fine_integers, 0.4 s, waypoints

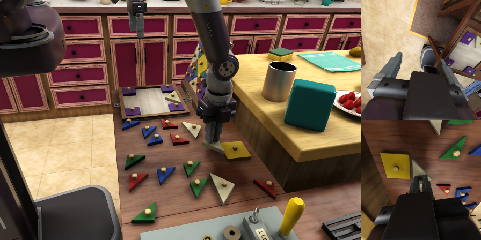R 485 -329 52, 0 0 -100, -100 -1 0, 12. L 450 282 196, 1 0 -100, 0 -100 0, 94. Base. Camera 132 -820 502, 37 74 -55, 91 -42 5
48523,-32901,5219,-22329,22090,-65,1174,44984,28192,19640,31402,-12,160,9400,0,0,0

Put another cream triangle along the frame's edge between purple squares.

46942,-20745,7394,-26937,16247,18,22,44983,28256,19625,31387,-11,153,9400,-23,0,2
